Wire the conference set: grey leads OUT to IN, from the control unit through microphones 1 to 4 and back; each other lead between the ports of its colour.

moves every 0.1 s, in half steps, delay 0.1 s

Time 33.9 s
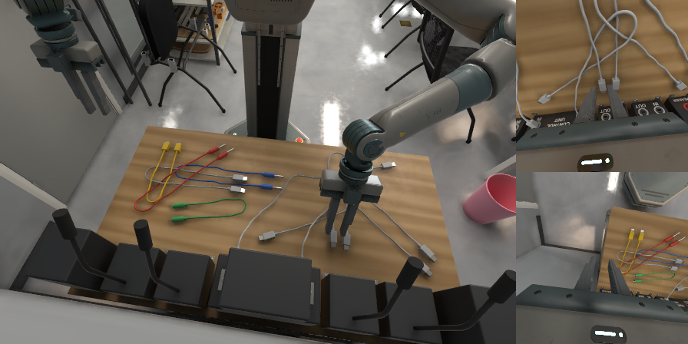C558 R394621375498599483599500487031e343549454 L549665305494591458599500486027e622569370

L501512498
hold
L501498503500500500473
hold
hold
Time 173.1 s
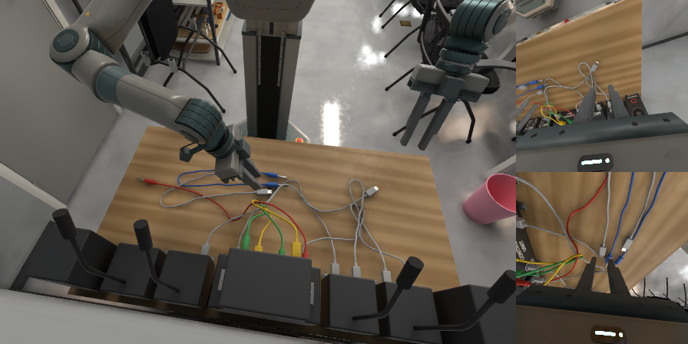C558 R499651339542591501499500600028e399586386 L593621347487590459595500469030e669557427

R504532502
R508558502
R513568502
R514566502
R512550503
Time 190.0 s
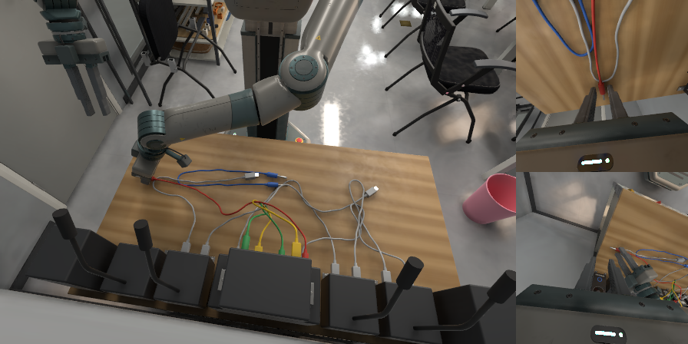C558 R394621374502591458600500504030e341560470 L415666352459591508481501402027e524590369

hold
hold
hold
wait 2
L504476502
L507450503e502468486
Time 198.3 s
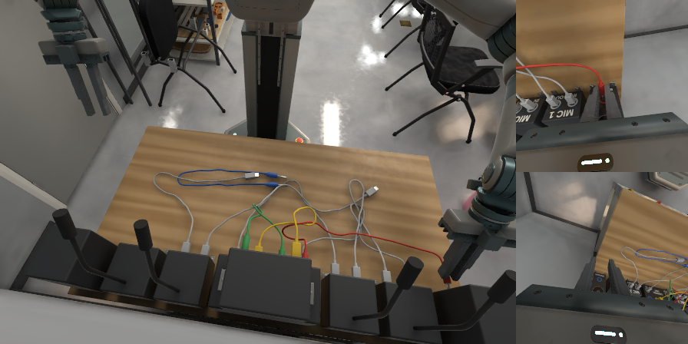C558 R394621374502591458600500504030e341560470 L610657278493588454599500486014e642575387

L500498487
L498498486498498499500
L498498481
L499496479
L497498479
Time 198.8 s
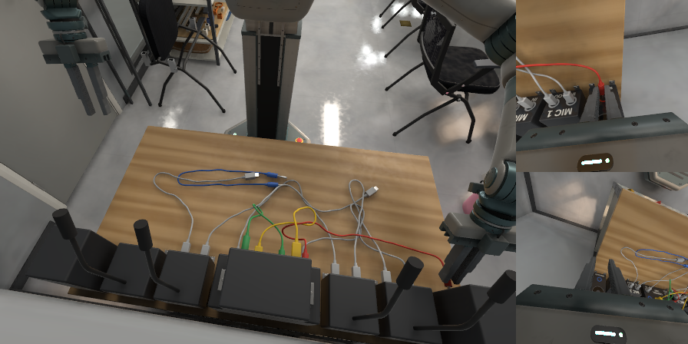C558 R394621374502591458600500504030e341561470 L610657276494589455599500487014e640575385

L498498481
L498496477
L498496472
L497496470
L496498467
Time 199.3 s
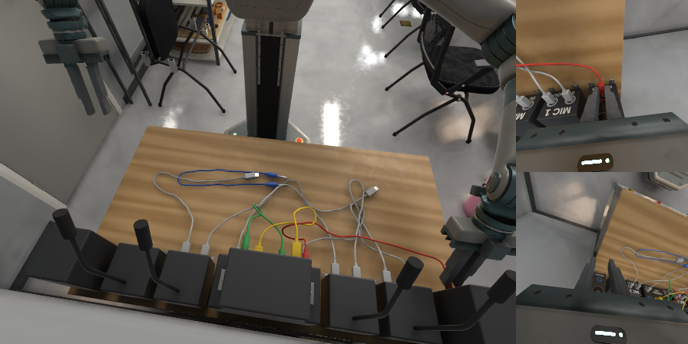C558 R394621374502590457600500504030e341561470 L610657275494590457599500487014e637575382

L496496463
L495496460e483500485
L495496460
L496496467
L502500501500500500500
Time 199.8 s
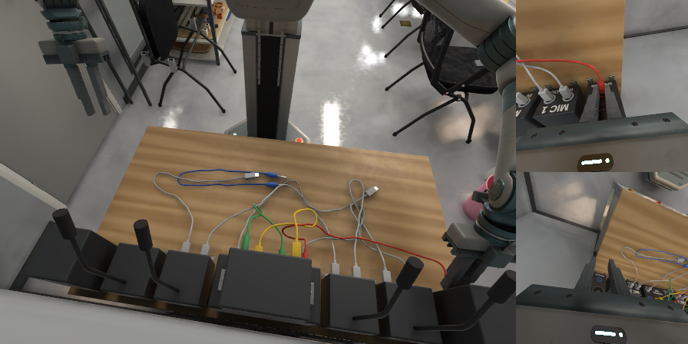C558 R394621374502591458600500504030e341561470 L609657272494590457599500487014e635575380

L502500501
hold
hold
hold
hold
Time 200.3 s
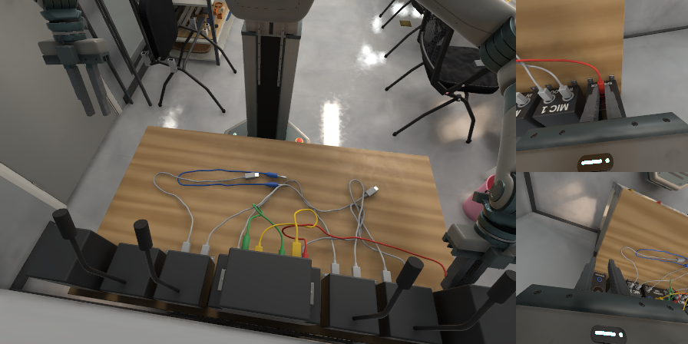C558 R394621374502591458600500504030e341561470 L609657272494590457599500486014e635575380

hold
L501500503
L501500507
hold
hold
hold
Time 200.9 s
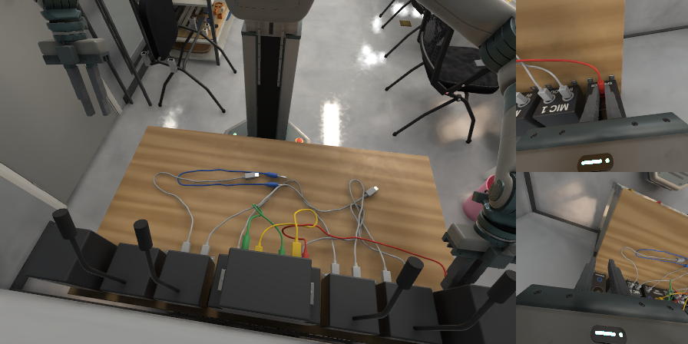C558 R394621374502591458600500504030e341560470 L609657272494590456599500486014e636575381

hold
L502498505500500500510
L502498505502500501505
hold
hold
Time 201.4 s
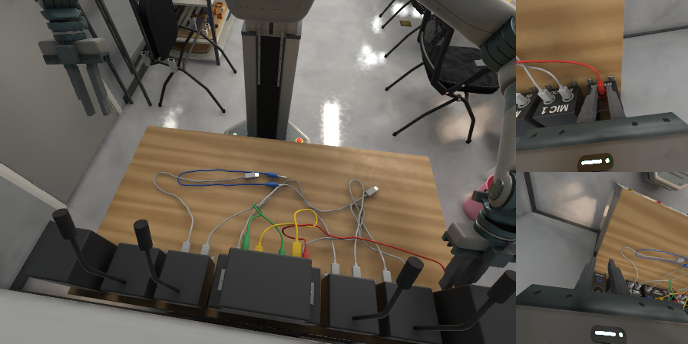C558 R394621374502591458600500504030e341560470 L610657272494590457599500487019e636575381

L498498504500500500500
L499498511
L501498521500500500481
L503498521
hold
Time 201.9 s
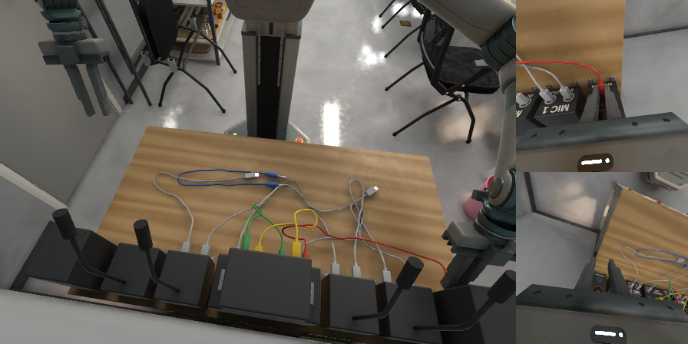C558 R394621373502591458600500504030e341560470 L609657273494589456599500487014e638575382

hold
L503500517503500499500
hold
hold
hold
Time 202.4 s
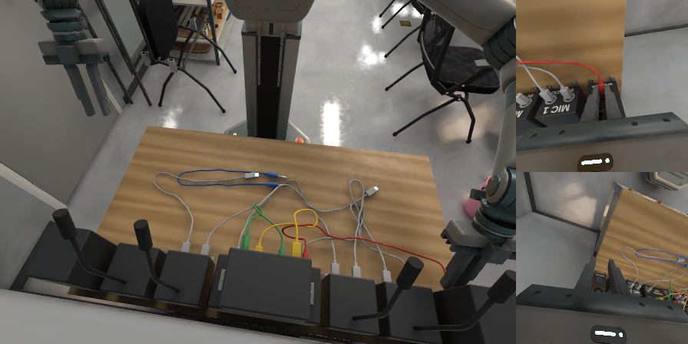C558 R394621374502591458600500504030e341560471 L609657273494589455599500487014e638575383

L504500515
L502500510
L503500504
L503500499507500499500
L503500495
L502500492
L502500487501500498500
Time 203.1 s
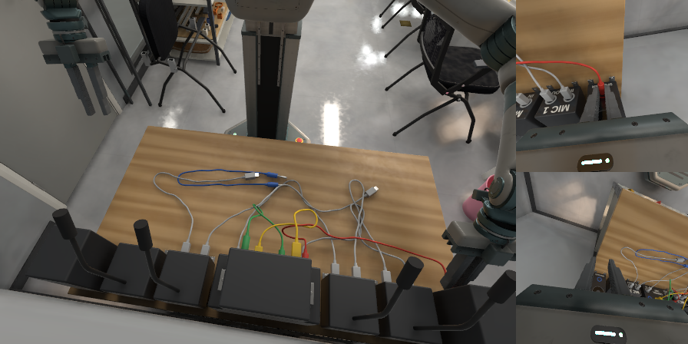C558 R394621374502591458600500504030e341560470 L609657273494590458599500486014e636575381

L501500483
L501498479
L499498473
L499498469
L498498471
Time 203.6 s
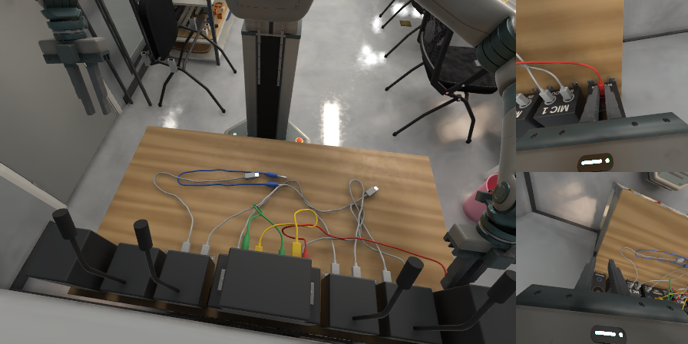C558 R394621374502590457600500504030e341561470 L609657272494592460599500486014e632575378

L500498476
hold
hold
L502498492
L504500502
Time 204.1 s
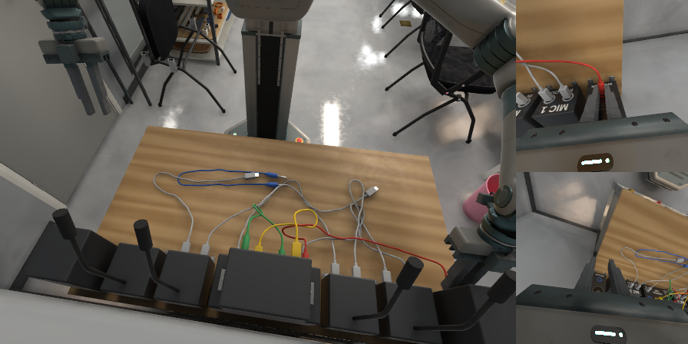C558 R394621374502591458600500504030e341561470 L609657272494592461599500486014e632576378

L503500504
hold
L501500503
hold
hold
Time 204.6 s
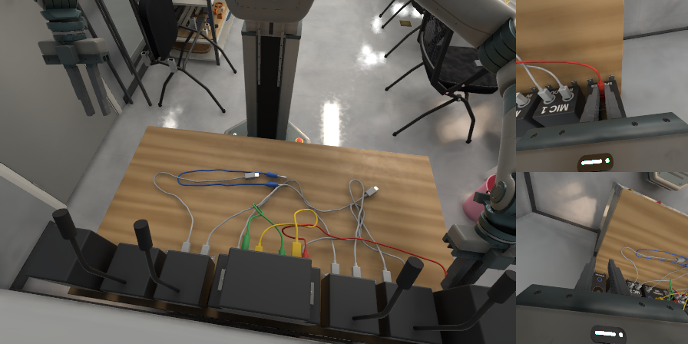C558 R394621374502591458600500504030e341560470 L609657272494591458599500486014e635575380

R524504496500494500500 L502500510499500502511
R549510490500484500500 L503498517499500502516
R586520483500468500500 L506482529
R609526476500456500500 L506464543
R626530473500442500500 L505440564500502500500e553464543
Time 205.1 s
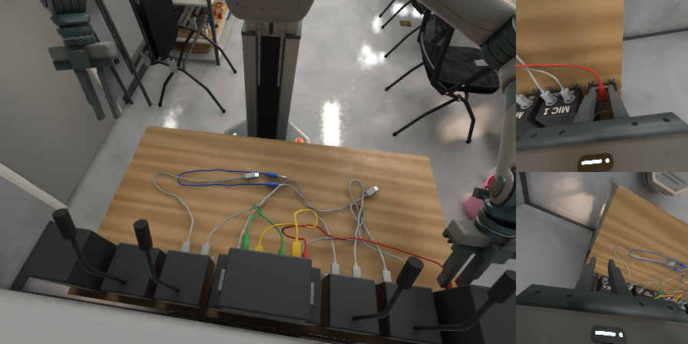C558 R408625370510591459597500523030e342565462 L610654277494590457599500486030e640574384

R633530472500434500500 L502426585e564454557
R630530473500428500500 L493424603500506500500
R626530473498426499500 L483432616498508499500
R620530475498424499500 L472444624498510499500
R618528474498424499500e546534398 L463452626497512501500
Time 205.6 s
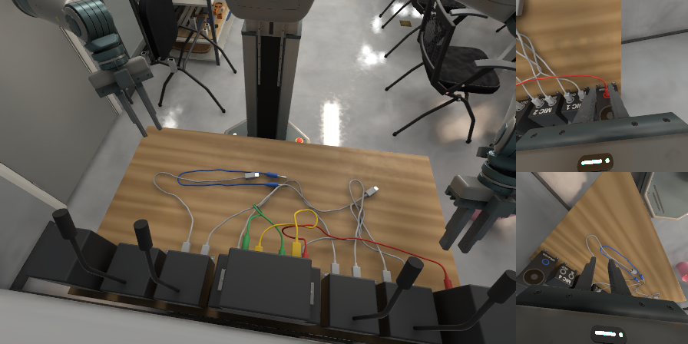C558 R435632364529591470572500570030e349574440 L608640299493590456598499482030e654566400

R618528476500424500500e553528392 L460456627499512502500
R618526474500424500500e565530387 L457458628499514502500
R620528475500426500500e574532387 L457456628500514500500
R623528474498426499500 L457456628500512500500
R625530475498430499500 L457456628500512500500
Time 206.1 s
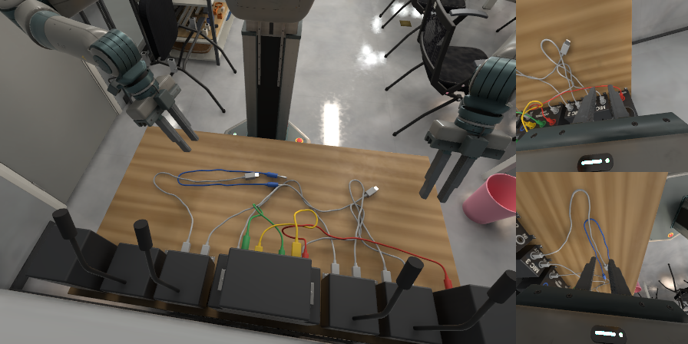C558 R459638359540591488529500596030e363581416 L600631324489589455596498474030e664561416

R626532473500432500500 L458458626499510502500
R623536474500440500500 L462464613
R618540476498450499500 L469470594502504501500
R596548484498466499500 L479482559
R568550492498482499500 L488490530502502501500
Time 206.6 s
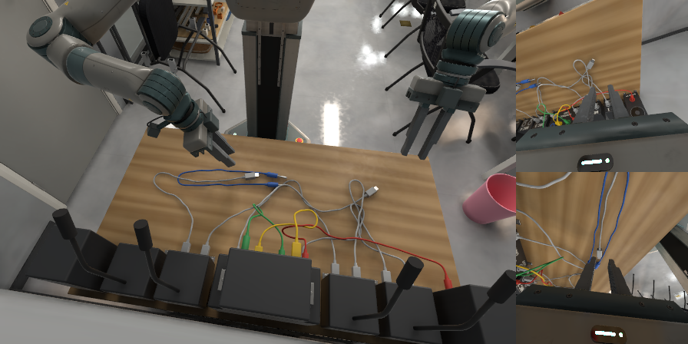C558 R487647353542591507484499599030e385588396 L593624346487589456595499469030e669558427

R534538498
R513520502
hold
hold
hold
